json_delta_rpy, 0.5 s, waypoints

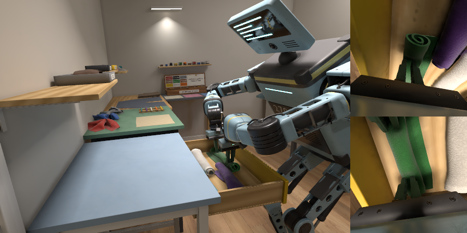R 356 -225 677, -8 11 -99, 100 1 -8, 11. L 346 -99 678, -8 -20 -98, 100 0 -8, 12. Base. Camera 776 780 1162, -17 -95 -25, -98 19 -5

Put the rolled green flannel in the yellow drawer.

{"right": {"position": {"x": 16.4, "y": 0.0, "z": 0.6}}, "left": {"position": {"x": 13.8, "y": 0.3, "z": -0.6}, "rotation": {"roll": 0.0, "pitch": -0.1, "yaw": 0.0}}}
